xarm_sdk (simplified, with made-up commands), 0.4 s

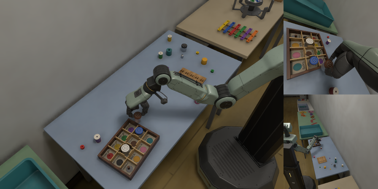R 698 -237 114, -1 0 -100, 97 -26 0, 20, tips 19 28 148, 20 80 150, 8 54 75, -13 52 68. Base. Camera 916 355 1025, -25 -59 -77, -90 43 -4
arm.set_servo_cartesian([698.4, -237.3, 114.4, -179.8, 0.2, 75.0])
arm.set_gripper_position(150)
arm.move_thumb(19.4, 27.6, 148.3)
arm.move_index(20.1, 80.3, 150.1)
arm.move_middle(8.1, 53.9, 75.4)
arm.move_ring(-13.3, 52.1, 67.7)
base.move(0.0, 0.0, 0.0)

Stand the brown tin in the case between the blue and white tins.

arm.set_servo_cartesian([757.4, -165.7, 113.8, -180.0, 0.1, 75.0])
arm.set_gripper_position(37)
arm.move_thumb(20.5, 37.2, 146.2)
arm.move_index(21.4, 70.1, 147.9)
arm.move_middle(8.0, 53.9, 75.4)
arm.move_ring(-13.3, 52.2, 67.7)
